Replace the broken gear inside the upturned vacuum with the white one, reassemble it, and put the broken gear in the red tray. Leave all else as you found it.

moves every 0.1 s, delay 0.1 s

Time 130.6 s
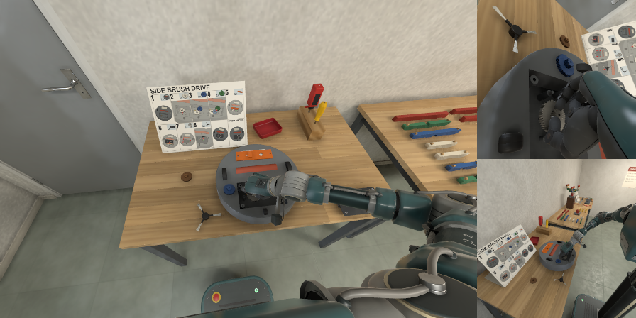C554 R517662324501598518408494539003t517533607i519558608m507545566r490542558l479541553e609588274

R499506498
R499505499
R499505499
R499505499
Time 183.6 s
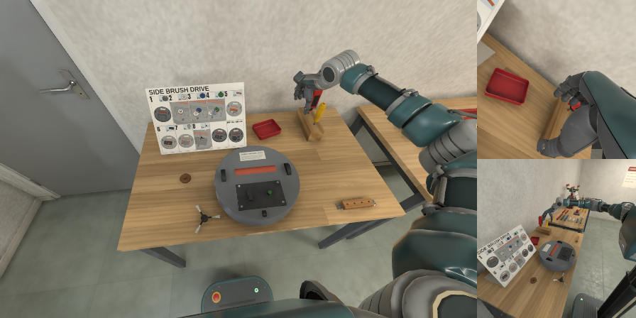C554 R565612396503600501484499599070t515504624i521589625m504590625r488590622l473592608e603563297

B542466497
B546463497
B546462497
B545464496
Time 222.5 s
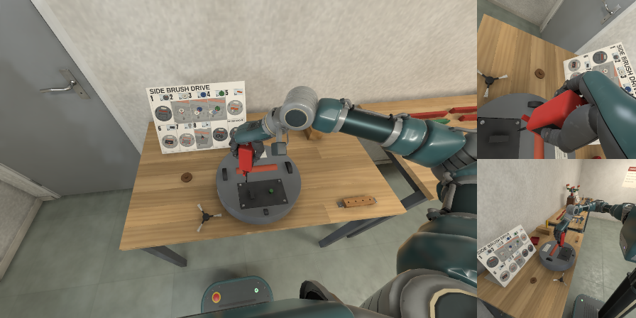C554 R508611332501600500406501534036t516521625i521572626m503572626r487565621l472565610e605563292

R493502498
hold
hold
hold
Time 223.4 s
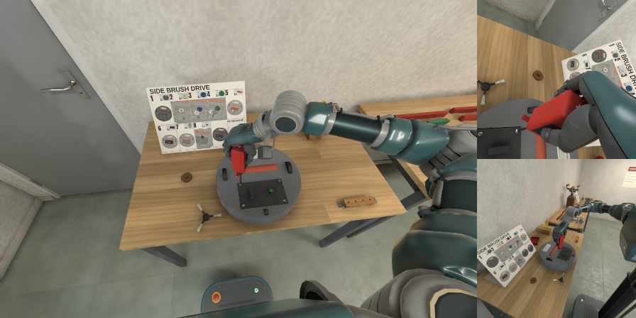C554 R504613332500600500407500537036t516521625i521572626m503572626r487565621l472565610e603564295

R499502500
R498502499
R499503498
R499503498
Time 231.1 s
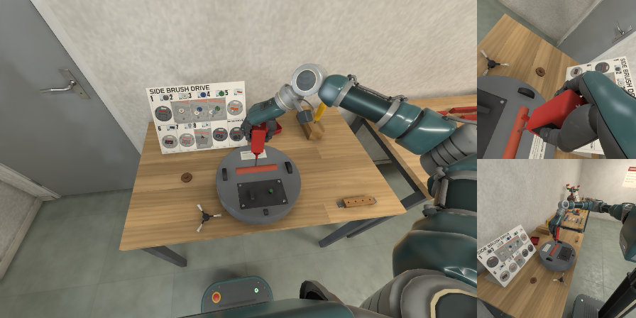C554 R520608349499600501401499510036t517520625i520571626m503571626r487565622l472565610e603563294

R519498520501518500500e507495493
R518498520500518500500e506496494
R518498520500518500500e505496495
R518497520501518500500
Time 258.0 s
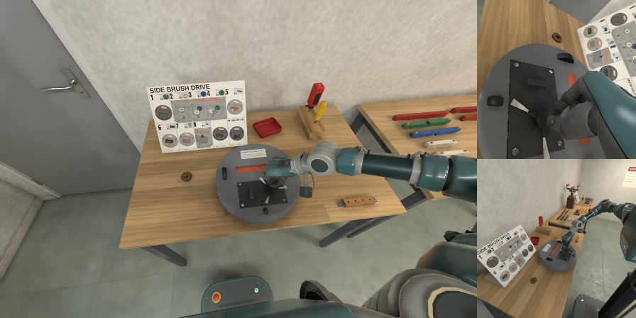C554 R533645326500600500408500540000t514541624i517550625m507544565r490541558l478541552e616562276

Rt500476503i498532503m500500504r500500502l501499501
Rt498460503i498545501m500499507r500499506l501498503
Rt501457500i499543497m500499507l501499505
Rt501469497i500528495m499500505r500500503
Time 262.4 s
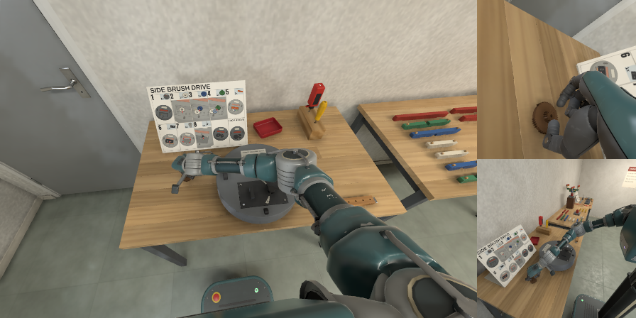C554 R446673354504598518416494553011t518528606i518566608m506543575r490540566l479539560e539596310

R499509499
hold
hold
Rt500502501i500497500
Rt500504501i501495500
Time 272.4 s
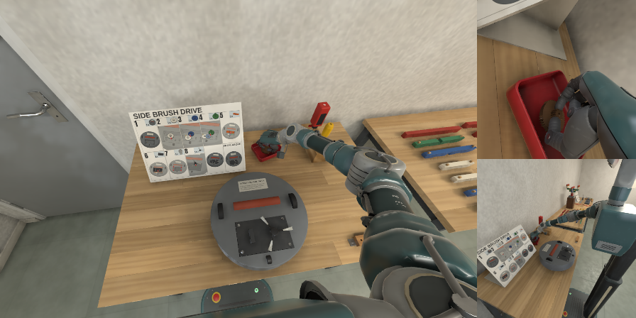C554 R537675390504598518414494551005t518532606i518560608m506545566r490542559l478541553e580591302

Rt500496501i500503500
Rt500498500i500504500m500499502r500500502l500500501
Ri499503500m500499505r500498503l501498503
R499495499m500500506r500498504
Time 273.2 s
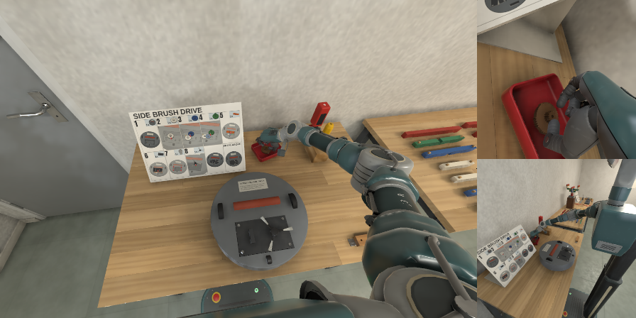C554 R537670390504598518414494551010t518529606i517565608m506544573r490540564l478540557e582588302

R500464490t499490501i499509500m500500501l500500502e521475498
R500461484
R500459479t499495499
R500463479i500502500
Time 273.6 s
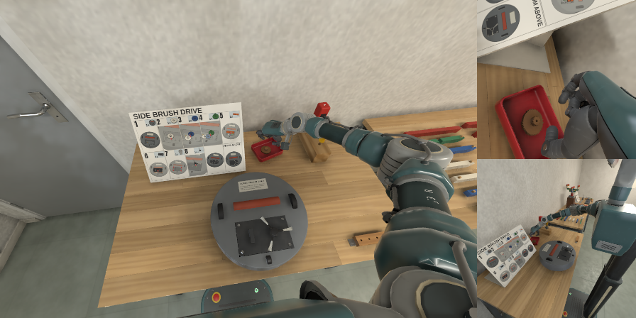C554 R537655385504598518414494551024t517520607i516573608m506544574r490540566l478539559e591578301

R500472484
R498483490
R498493495
hold
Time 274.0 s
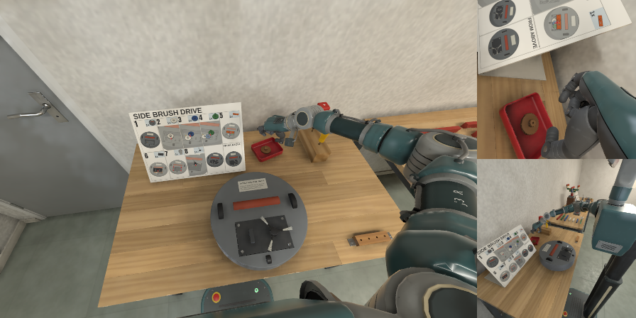C554 R537645380504598518414494551025t516519606i517574608m506544574r490540566l478539559e599570297

hold
hold
hold
hold
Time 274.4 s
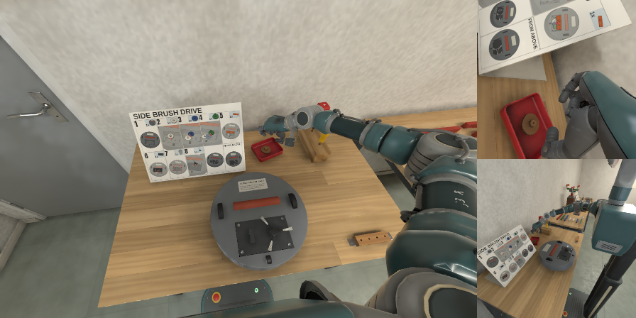C554 R537645380504598518414494551025t516519606i517574608m506544574r490540566l478539559e599570297

hold
hold
hold
hold
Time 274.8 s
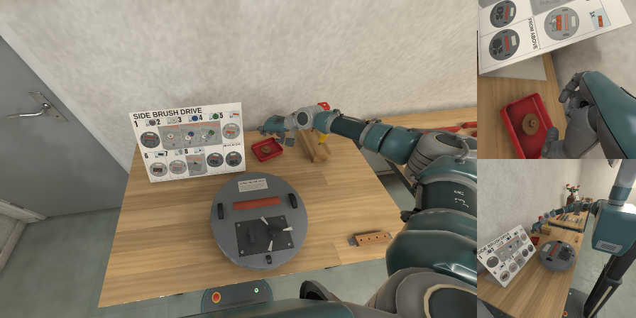C554 R537645380504598518414494551025t516519606i517574608m506544574r490540566l478539559e599570297

done
